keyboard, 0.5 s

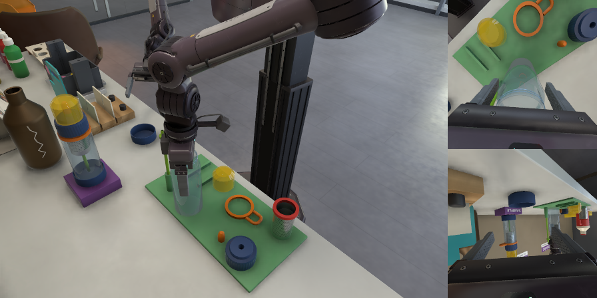R -251 549 921, -5 34 -94, 100 0 -5, 110. L -83 532 529, 0 100 0, 1 0 -100, 89. Base. Camera 1454, 1 65 76, 100 -1 0

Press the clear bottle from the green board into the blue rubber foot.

R> s1 L> d1 f7 x30
